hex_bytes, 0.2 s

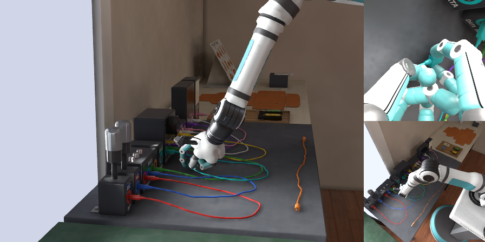R 35 503 1634, -37 77 52, 63 -20 75, 18, tips 0 14 126, 26 -8 146, 7 17 146, 13 -13 102, 22 8 79. Base. Camera 519, 0 21 98, 100 0 0

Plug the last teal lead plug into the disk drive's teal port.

81280C8118FC8796A5D488008017ED7C381D7F7800800800800800800800800800800800800
